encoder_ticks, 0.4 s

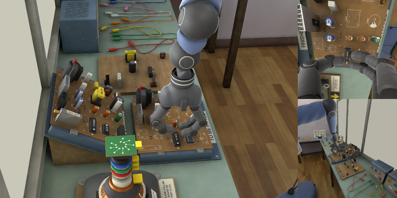R joints 112 1 -120 104 -57 14 -4, 650 158 827, 0 0 -100, -96 -27 0, 15, tips 0 -20 159, 15 18 160, -15 18 160. Torso joints 603. Base. Camera 623 946 1591, 11 -76 -64, -99 -16 3
3322,2059,684,3231,1401,2212,1998,15,0,-20,159,15,18,160,-15,18,160,603,0,0,2048

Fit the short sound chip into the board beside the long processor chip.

3326,2059,685,3232,1401,2216,1999,15,0,-20,159,15,18,160,-15,18,160,602,0,0,2048
